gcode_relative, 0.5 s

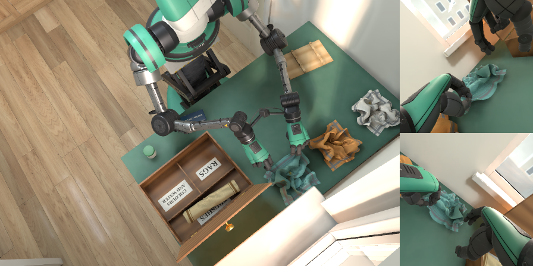R 637 -83 904, 10 0 -100, 100 0 10, 60, tips 15 10 124, 24 84 126, 6 84 125, -10 40 66, -22 39 60. L 682 52 853, 31 -14 -94, -85 39 -34, 0, tips 16 -44 121, 23 -54 124, 5 -54 124, -10 -43 56, -22 -42 51. Base. Camera 867 -359 2203, -34 11 -93, 58 80 -12

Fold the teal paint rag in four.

T1 G91 G1 X-25.0 Y-1.9 Z0.1 A0.3 B-1.9 C5.0 S57.7
T1 M100 (index) 0.0 -1.2 0.0
T1 M100 (middle) 0.0 -0.9 0.0
T2 G91 G1 X-26.6 Y6.1 Z20.2 A-0.5 B-0.6 C-3.2 S0.0
